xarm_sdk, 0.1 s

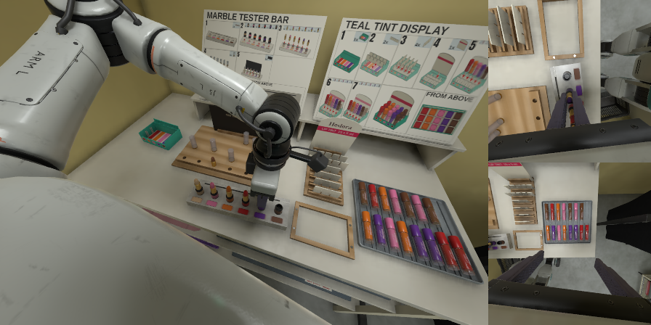R 420 -310 1131, 0 0 -100, 0 -100 0, 128. L 356 96 923, 0 0 -100, -97 -23 0, 14. Base. Head 28 49. Camera 139 36 1334, 57 31 -76, 47 -88 0
right.set_servo_cartesian([420.0, -310.0, 1131.5, -180.0, 0.0, -0.1])
right.set_gripper_position(850)
left.set_servo_cartesian([356.3, 96.0, 922.7, 179.9, 0.2, -76.7])
left.set_gripper_position(96)
base.move(0.0, 0.0, 0.0)
head.move(28.0, 49.4)

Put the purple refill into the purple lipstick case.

right.set_servo_cartesian([420.2, -309.8, 1131.3, -180.0, 0.0, -0.1])
left.set_servo_cartesian([356.4, 95.8, 922.6, 179.9, 0.1, -76.7])
left.set_gripper_position(188)
base.move(-0.1, 0.0, 0.0)
